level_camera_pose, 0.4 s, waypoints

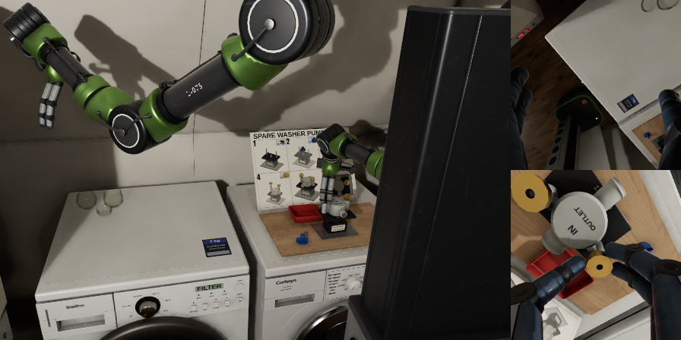R 263 636 1253, -2 100 -5, -29 -6 -95, 21, tips 0 -19 144, 12 18 146, -12 22 147. L -464 305 1035, -3 99 10, 45 -7 89, 126, tips 0 75 145, 12 -74 147, -12 -74 147. Base. Camera 772, 1 40 92, 100 -3 0
R566659563498600495471494405021t500500500i500500500m500500500 L384576509497599510545493589126t500500500i500500500m500500500 B500500500

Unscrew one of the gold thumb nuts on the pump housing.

R566659562494600499403494474035t500493501i500507501m500504500
